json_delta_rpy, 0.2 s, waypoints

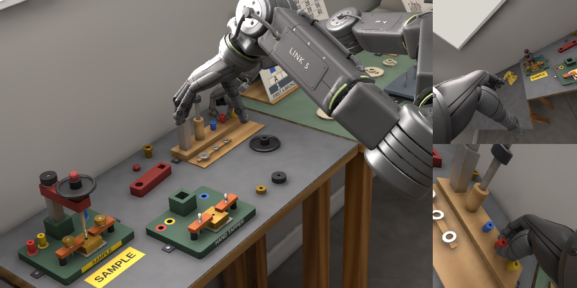R 656 -467 45, 0 0 -100, 100 -7 0, 10, tips 13 28 104, 21 51 105, 5 50 105, -8 34 53, -18 33 48. L 441 309 472, 0 0 -100, -100 0 0, 81, tips 13 10 103, 18 -89 104, 3 -90 105, -11 -90 102, -24 -88 86. Base. Camera 135 1287 1010, 26 -83 -50, -96 -26 -7

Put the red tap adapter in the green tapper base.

{"right": {"position": {"x": -3.1, "y": 6.6, "z": 37.8}, "rotation": {"roll": 0.0, "pitch": 0.0, "yaw": -0.1}, "grip": 0.00, "thumb": {"thumb_x": 0.8, "thumb_y": 9.8, "thumb_z": -2.9}, "index": {"index_x": -1.3, "index_y": -5.9, "index_z": -2.0}, "middle": {"middle_x": -0.1, "middle_y": -4.9, "middle_z": -1.8}, "ring": {"ring_x": 0.0, "ring_y": 0.1, "ring_z": -1.6}, "little": {"little_x": 0.9, "little_y": 0.0, "little_z": -0.8}}, "left": {"position": {"x": -0.4, "y": 0.2, "z": 0.1}, "rotation": {"roll": -0.1, "pitch": 0.0, "yaw": 0.0}}, "base": {"forward": 0.2, "left": 0.0, "turn_left": 0.0}}
